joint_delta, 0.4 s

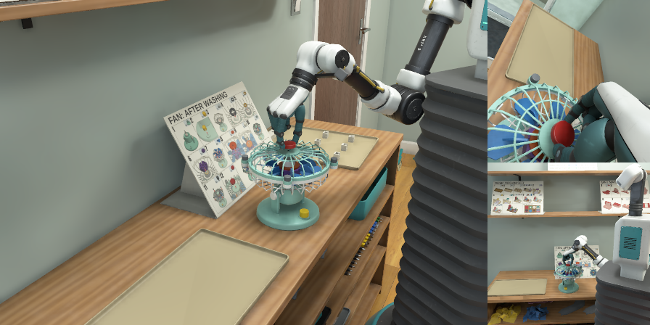R joints 15 3 112 10 -90 -9, 490 -221 212, 0 0 -100, 98 21 0, 18, tips 15 23 124, 15 68 125, 7 45 63, -10 43 55, -22 42 51. Torso joints 455. Base. Camera 1081 652 627, -43 -81 -41, -88 48 -2

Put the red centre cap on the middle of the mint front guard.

R490500499501515499484t502512498i501489497m500500500r500500500l500500500 B500500500
